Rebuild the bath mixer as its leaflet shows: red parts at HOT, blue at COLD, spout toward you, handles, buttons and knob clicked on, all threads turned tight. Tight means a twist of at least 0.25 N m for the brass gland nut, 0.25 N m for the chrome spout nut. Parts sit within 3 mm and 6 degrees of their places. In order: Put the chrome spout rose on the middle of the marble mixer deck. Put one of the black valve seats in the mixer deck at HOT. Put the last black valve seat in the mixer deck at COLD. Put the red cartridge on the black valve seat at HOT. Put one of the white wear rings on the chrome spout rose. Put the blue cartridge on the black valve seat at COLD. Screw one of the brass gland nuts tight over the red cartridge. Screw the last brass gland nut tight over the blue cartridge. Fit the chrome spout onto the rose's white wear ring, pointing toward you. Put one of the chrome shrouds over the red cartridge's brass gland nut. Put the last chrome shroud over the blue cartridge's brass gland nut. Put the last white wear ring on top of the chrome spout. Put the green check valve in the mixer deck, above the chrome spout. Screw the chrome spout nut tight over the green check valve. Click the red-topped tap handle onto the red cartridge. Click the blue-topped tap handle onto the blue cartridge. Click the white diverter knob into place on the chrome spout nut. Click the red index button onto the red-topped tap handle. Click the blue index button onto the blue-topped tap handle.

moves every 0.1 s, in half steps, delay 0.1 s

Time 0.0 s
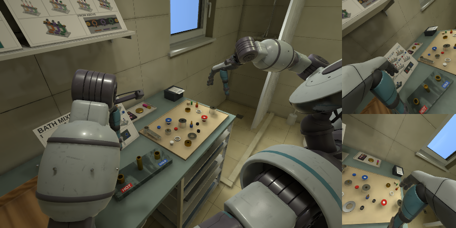C533 R564603471500600500455500589119t521486652i530630654m506630655e684579473 L448597369501600499545499411119t521514652i530370654m506370654e457617261

hold
L510500497502498495500
L524502494502492487500
L539506488503488480500
L549508485505484475500
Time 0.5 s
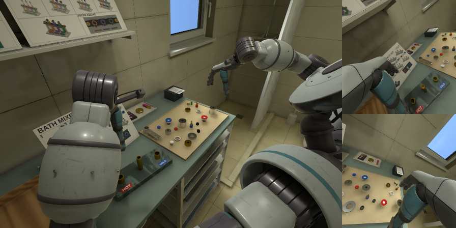C533 R564603471500600500455500589119t521486652i530630654m506630655e684579473 L453598368508600501549497413119t521514652i530370654m506370654e457619261

L553512485506482469500
L554514482504480466500
L558516480505478463500
L558518478506476460500e518544488
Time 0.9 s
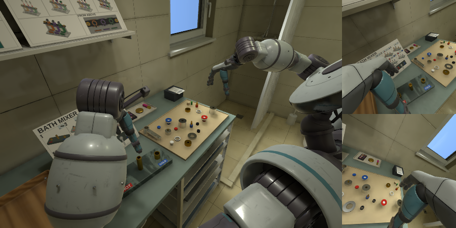C533 R564603471500600500455500589119t521486652i530630654m506630655e684579473 L465600365530595508560488421119t521514652i530370654m506370654e459628261

L557522476506474456500e525546482
L554522473505472454500e530548471
L549524474507472453500e539550459
L545526474508470451500e548558454
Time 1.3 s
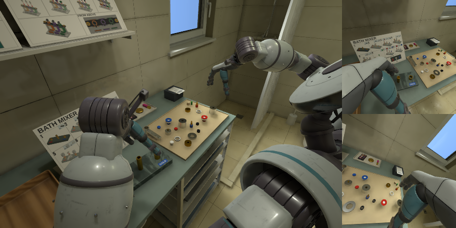C533 R564603471500600500455500589119t521486652i530630654m506630655e684580473 L478604360555581520568471433119t521514652i530370654m506370654e465639255

L541528476510470447500e555574464
L538530477512470446500e566578458
L533532480514472445500e575584462
L530532484515472444500e582594472
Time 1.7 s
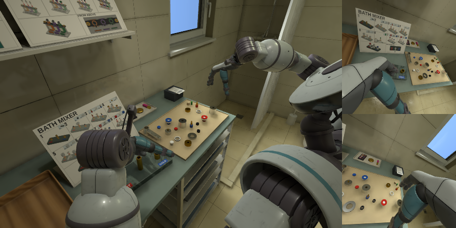C533 R564603471500600500455500589119t521486652i530630654m506630655e684579473 L486609356574554540566450444119t521514652i530370654m506370654e478654247

L527532490519474442500
L522532499522476440500
L519528506524478439500
L518526513527482440500
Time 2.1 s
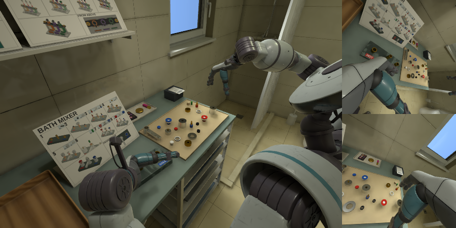C533 R564603471500600500455500589119t521486652i530630654m506630655e684580473 L492613356580514559551433446119t521514652i530370654m506370654e498676245

L518522520528484442500
L517520527532488445500e608594537
L515514533532492446500e604590551
L514508538533494448500e598582561
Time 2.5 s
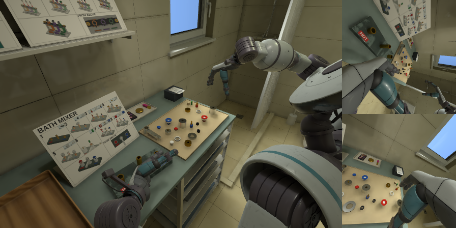C533 R564603471500600500455500589119t521486652i530630654m506630655e684579473 L495615361571470563527429435119t521514652i530370654m506370654e520695251

L514502543533496451500
L512498544531498456500
L511494542529500462500
L512490539526502468500
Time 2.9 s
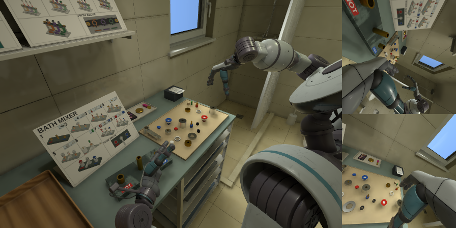C533 R564603471500600500455500589119t521486652i530630654m506630655e684579473 L497612371553433552505441419119t521514652i530370654m506370654e536708264

L511492528518502479500
L505496513
L501500502501500497500
hold
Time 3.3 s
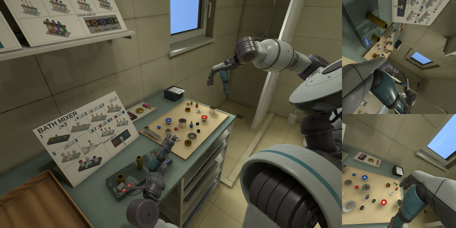C533 R564603471500600500455500589119t521486652i530630654m506630655e684579473 L498611373549427547500446416119t521514652i530370654m506370654e541711270

hold
B499502504
B497507513
B493515526
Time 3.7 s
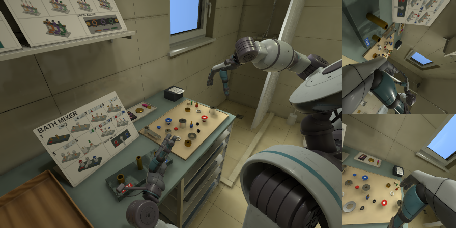C533 R561603470499600500453500588119t521486652i530630654m506630655e682579473 L497611371548427548501445416119t521514652i530370654m506370654e541711268

B489523539
B486529550
B484532557
B483533560
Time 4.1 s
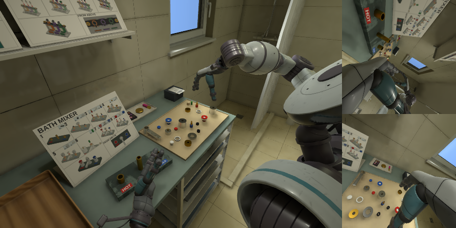C533 R534603450500600500442500582119t521486652i530630654m506630655e653579470 L482611344541427554512446417119t521514652i530370654m506370654e540711248

B483533560
B484532557
B486529550
B489523541
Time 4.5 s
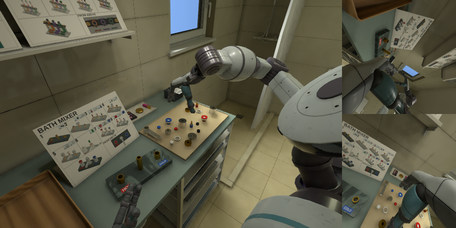C533 R504603422500600500430500571119t521486652i530630654m506630655e619579460 L471611308532427560526445420119t521514652i530370654m506370654e543711223

B492516529
L503498505 B496508516
hold
hold
